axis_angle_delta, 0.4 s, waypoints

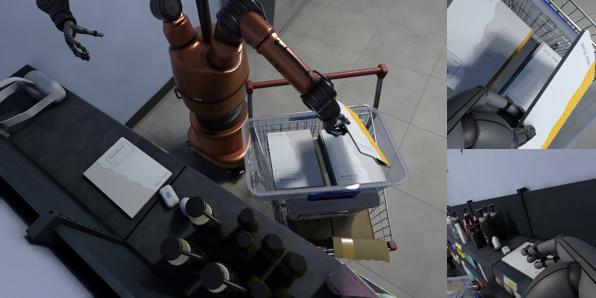R 433 -90 1264, -35 84 -40, 91 40 5, 81, tips 13 -10 103, 18 89 104, 3 90 105, -11 90 102. L 155 710 1063, -59 72 -37, -24 28 93, 1, tips 14 -41 102, 17 -55 104, 3 -54 104, -11 -53 101. Camera 736 710 1757, -36 -36 -86, -57 81 -10

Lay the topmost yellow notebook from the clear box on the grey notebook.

right position: 0.0 0.0 0.0; index: 0.0 0.0 0.0; ring: 0.0 0.0 0.0
left position: 0.8 -0.7 0.6; rotation: 0.31 0.40 -0.86 1.1; gripper: 0.0; thumb: 0.2 -2.1 -1.3; index: 0.0 1.4 -0.5; middle: 0.1 0.7 -0.3; ring: 0.1 0.1 0.0
